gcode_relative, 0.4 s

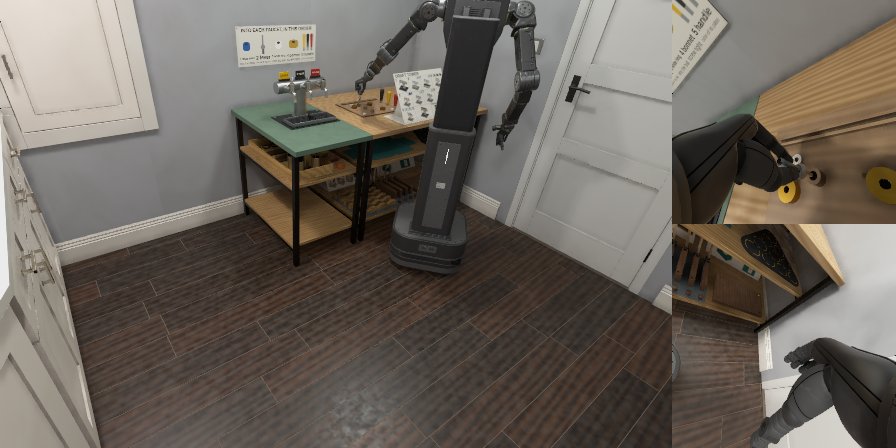R 164 -301 721, -7 -18 -98, 99 13 -10, 81, tips 13 -10 103, 18 89 104, 3 90 105, -11 90 102, -24 88 86. L 438 581 856, 1 0 -100, -18 -98 0, 0, tips 14 -30 104, 13 -46 106, 6 -37 56, -8 -34 50, -18 -34 46. Base. Camera -2115 144 1515, 82 17 -55, 24 -97 5

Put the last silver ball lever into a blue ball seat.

T2 G91 G1 X-50.2 Y30.4 Z42.8
T2 M100 (thumb) -1.1 0.6 1.0
T2 M100 (middle) 0.0 0.5 0.9
T2 M100 (ring) 0.1 0.6 1.3
